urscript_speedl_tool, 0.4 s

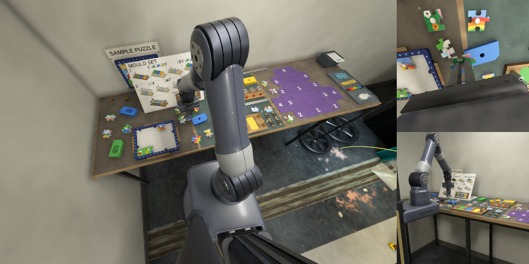R -50 647 458, 1 100 0, 91 -2 41, 10. Base. Camera 732, 0 89 47, 100 0 0

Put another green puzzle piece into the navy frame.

speedl(in_tool([-0.105, -0.212, 0.000, 0.01, -0.01, 0.09]), a=5)
rq_move(240)
set_base([0.000, 0.000, 0.000])
